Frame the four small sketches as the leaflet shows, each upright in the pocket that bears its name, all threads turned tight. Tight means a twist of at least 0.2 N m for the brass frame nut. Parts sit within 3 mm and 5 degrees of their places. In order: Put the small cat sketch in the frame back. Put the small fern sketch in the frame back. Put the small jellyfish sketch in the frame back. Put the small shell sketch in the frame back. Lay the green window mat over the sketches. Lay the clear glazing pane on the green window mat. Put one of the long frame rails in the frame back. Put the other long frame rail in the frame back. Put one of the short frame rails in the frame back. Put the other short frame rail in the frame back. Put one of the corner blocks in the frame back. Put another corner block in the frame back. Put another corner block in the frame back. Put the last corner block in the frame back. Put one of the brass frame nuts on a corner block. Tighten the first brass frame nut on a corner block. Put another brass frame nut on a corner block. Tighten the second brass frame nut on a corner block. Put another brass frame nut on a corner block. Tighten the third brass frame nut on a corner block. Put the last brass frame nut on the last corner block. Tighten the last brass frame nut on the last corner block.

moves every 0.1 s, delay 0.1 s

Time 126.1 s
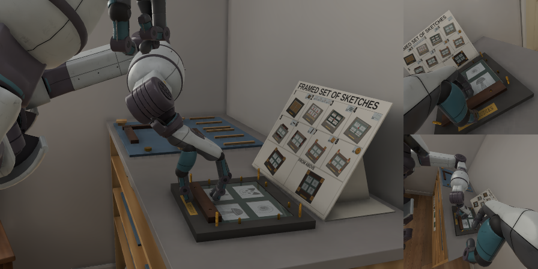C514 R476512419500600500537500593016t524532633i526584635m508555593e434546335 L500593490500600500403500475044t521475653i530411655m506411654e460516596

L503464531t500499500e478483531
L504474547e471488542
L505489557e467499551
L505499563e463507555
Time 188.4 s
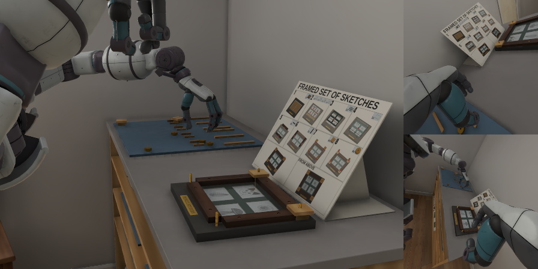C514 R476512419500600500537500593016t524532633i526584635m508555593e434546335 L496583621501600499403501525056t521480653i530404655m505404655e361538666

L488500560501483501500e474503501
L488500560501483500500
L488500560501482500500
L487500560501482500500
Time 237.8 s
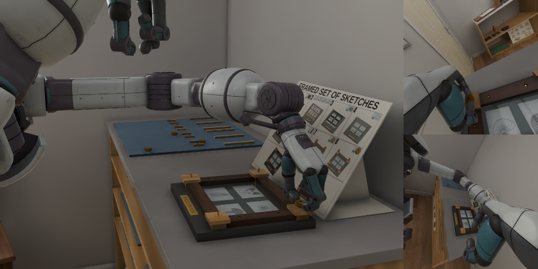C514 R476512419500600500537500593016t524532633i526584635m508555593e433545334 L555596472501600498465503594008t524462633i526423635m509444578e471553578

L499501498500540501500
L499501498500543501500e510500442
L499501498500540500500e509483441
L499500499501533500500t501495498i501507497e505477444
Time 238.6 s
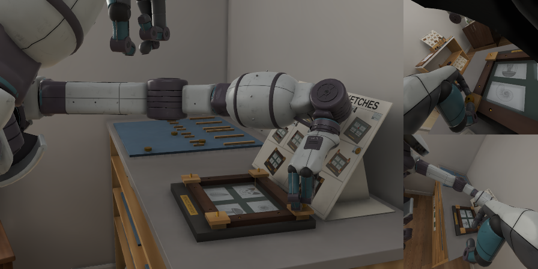C514 R476512419500600500537500593016t524532633i526584635m508555593e433545334 L555597471499600497547503588010t524464633i526423635m509444578e476550547

Lt500501500i500499500
Lt500503500i500498500
Lt500506501i499494499m500501504
Lt500506501i499495500m500502508
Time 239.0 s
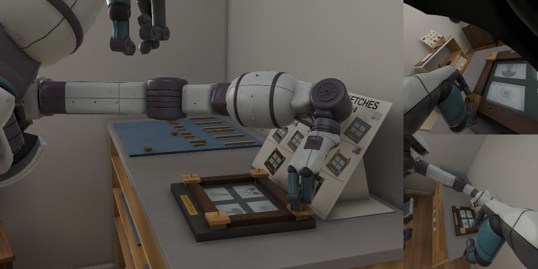C514 R476512419500600500537500593016t524532633i526584635m508555593e433545334 L555597471499600498547503588014t524466633i526421635m509444578e476550547

Lt500502500m500502509
L500500500500498500500t501498499m500500508
L500499500500488500500t501497500m500499506
L500497501500475500500m500499504e497500548
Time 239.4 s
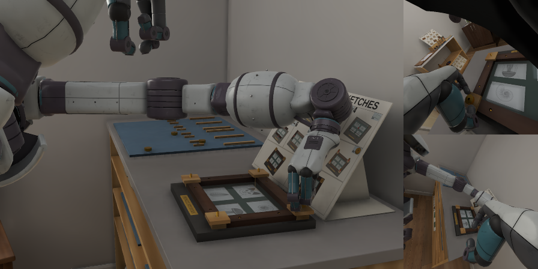C514 R476512419500600500537500593016t524532633i526584635m508555593e432545334 L555596471499600498544502590017t524469633i525416635m509446589e476550551

L500496503500464499500e494491563
L500496503499458499500m500500501e491485563
L499496502498458499500m500500501e489480555
L499498501498461499500e489475542
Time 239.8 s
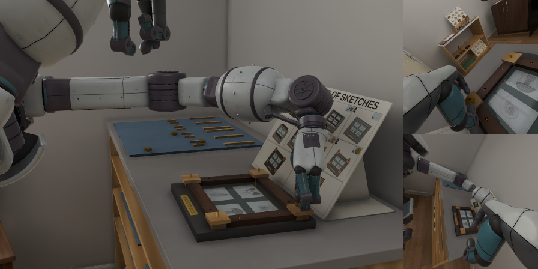C514 R476512420500600500537500593016t524532633i526584635m508555593e432545334 L555595472500600499492501600016t524467634i525416635m509446592e472544574

L499500501498464499500
L499499501498466499500e490460519
L499499502498468499500
L499499501499469499500e491450497
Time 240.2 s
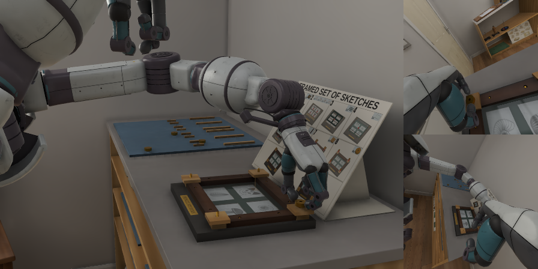C514 R476512419500600500537500593016t524532633i526584635m508555593e433545334 L554595473500600498442502582016t524467634i525416635m509446593e468528582

L499500501500469500500e492455490
L499500500500468500500e496473489
L498501500500467499500e501495492
L499500500501467499500e505509491
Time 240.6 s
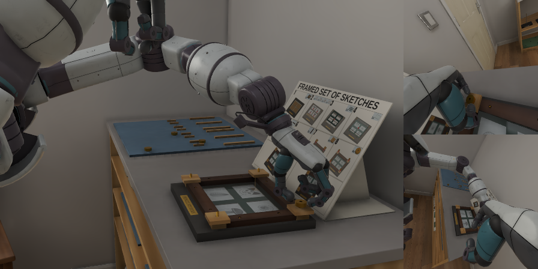C514 R476512419500600500537500593016t524532633i526584635m508555593e432545334 L554595473500600498412501547016t524467634i525416635m509446593e467517579

L499501500501464499500e509522488
L499500499501458499500e513535479
L498500499501452500500e514527464
L498502499502448500500e513524452
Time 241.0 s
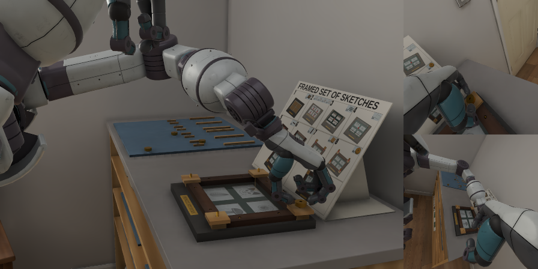C514 R476512420500600500537500593016t524532633i526584635m508555593e432545334 L553595473501600498400500491016t525467634i525416635m509446593e471528571

L498501498502449500500t499498500i500502500
L497503497502455500500t500495500i501506500
L498503498503465500500t500492500
L499503499503480500500t500491500i501505500
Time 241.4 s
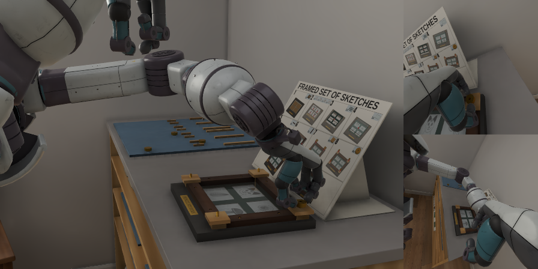C514 R476512419500600500537500593016t524532633i526584635m508555593e432545334 L553596473501600498430499429012t524464634i526420636m509446593e475535552

Lt500502499i500502499
Lt501500497i501505497m500500497
L500502500t501497496i501507496m500501496
Lt500497498i500504498
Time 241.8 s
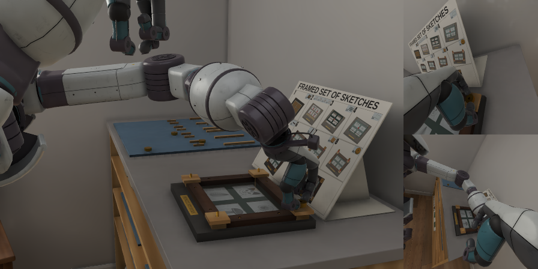C514 R476512419500600500537500593016t524532633i526584635m508555593e432545334 L553597473501600500438501421010t525463632i526422635m509446591e475535549

L499500499500500500500t500500501i500501500m500500496
L499500500500502500500m500500496
L500500500500514500500t500499500i500502499m500500496
L501501500500528500500t500498499i500504499m500500496
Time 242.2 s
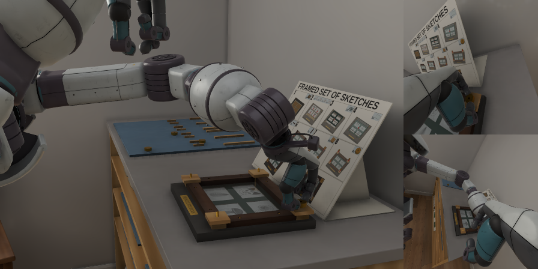C514 R476512419500600500537500593016t524532633i526584635m508555593e432545334 L553597473501600501435501424010t524463633i526421635m509446586e475535551

L501501500500541500500t500497498i501505498m500500496e497509547
L501501501499550500500t500498499i500504499m500500496
L501501501499553501500i501504498m500499497
L501500500499552500500t501497499i501505498m500499498e490513550
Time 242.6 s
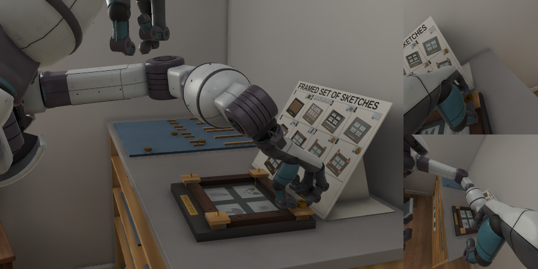C514 R476512420500600500537500593016t524532633i526584635m508555593e432545334 L553597473501600501403501477009t524463632i526422634m509446581e473539572

L501500499498547500500t501496499i501506498m500499498e490506540
L501500499498542500500m500499499e491490528
L501500499498539500500t500494498i501508498m500499499e494487517
L500500499498536501500e497501511
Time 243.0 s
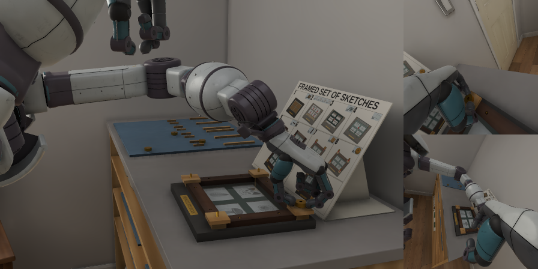C514 R476512420500600500537500593016t524532633i526584635m508555593e432545334 L554597473502600500410501543009t525462632i526422634m509445579e469536583

L500500499498534501500t501493498
L501500499498534501500
L501500499499534501500
L500501499499534500500e505528486
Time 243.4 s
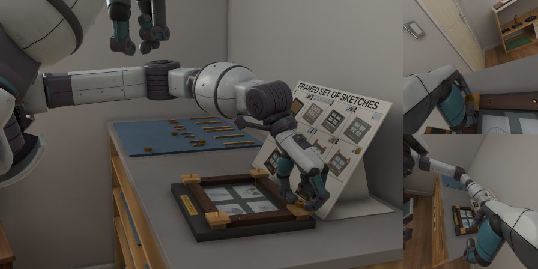C514 R476512420500600500537500593016t524532633i526584635m508555593e433545334 L554597473501600498442502582009t524462632i526423635m509444579e470547583

L500501498499534500500
L500501498500536501500
L500501498501539501500
L500501498501541500500e510500446
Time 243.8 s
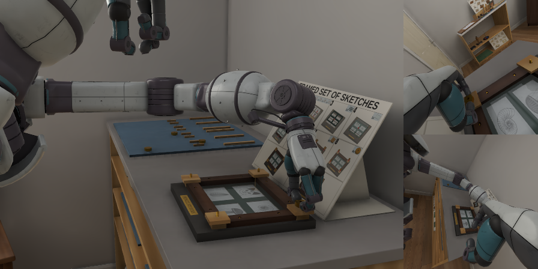C514 R476512420500600500537500593016t524532633i526584635m508555593e433545334 L555596472500600497491503600009t524462632i526423635m509444579e473555570

L499501498501539500500e509487442
L499501498501535500500t501494498i501506498e507476440
L500500498502523501500t500497499i500503499
L500499499502509500500t500499500i500499500
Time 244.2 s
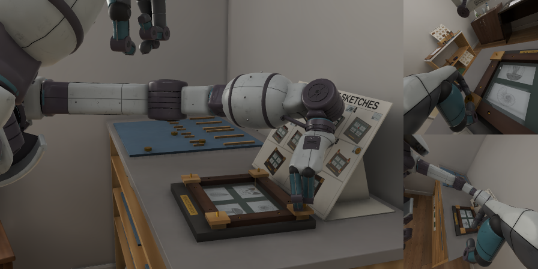C514 R476512419500600500537500593016t524532633i526584635m508555593e433545334 L555597472500600496544504590009t524463632i526423635m509444579e476549549

Lt499500500
Li500499500
Lt500501500i500499500
Lt500503500i499498500
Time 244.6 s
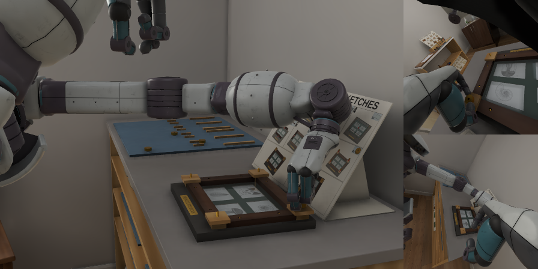C514 R476512420500600500537500593016t524532633i526584635m508555593e432545334 L554597472499600497547503588011t524464633i526422635m509444579e476549548

Lt500505500i499495500
Lt500505500i500496500
Li500498500
L500500500500499500500t500499500i500499500m500501506
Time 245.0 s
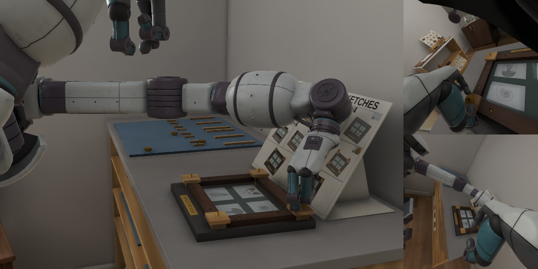C514 R476512419500600500537500593016t524532633i526584635m508555593e432545334 L554597471499600497547503588019t524469633i526417635m509444579e476549548

L501498501500489500500m500502509e499497522
L501497502500476500500m500502509
L500496503500465500500i500499500m500500507
L499497503499459500500m500499505e491486563
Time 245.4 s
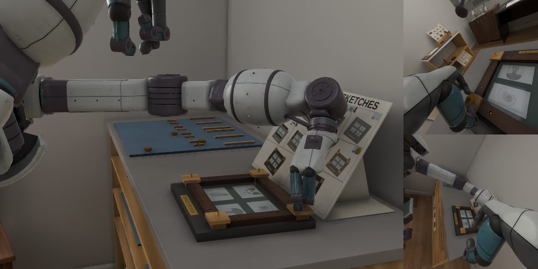C514 R476512419500600500537500593016t524532633i526584635m508555593e432545334 L555596471499600498525502597016t524468633i526417635m509446588e475548562

L499496503498458499500m500499504e490471555
L499498502498461499500e488467543
L499499501498464499500
L499500502499466500500e489458517
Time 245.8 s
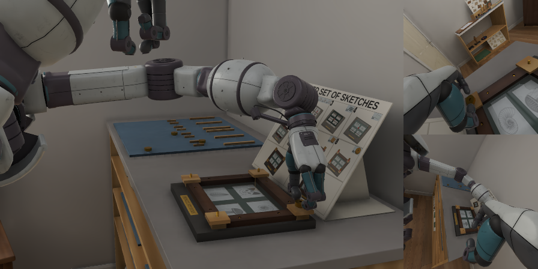C514 R476512419500600500537500593016t524532633i526584635m508555593e432545334 L554595472500600498467502594017t524468633i526416635m509445593e470534580

L499499502499468500500
L499500501499470499500
L499500501500472499500e491462494
L499500501500472499500e495478494
